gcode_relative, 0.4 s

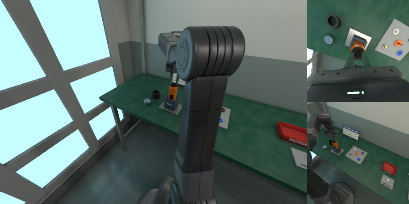R 489 274 191, 0 0 -100, 48 -88 0, 23. Base. Camera -96 48 512, 67 43 -60, 54 -84 0

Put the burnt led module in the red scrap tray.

G91 G1 X2.4 Y-12.2 Z31.2 A-0.1 B0.1 C-5.9 S19.6
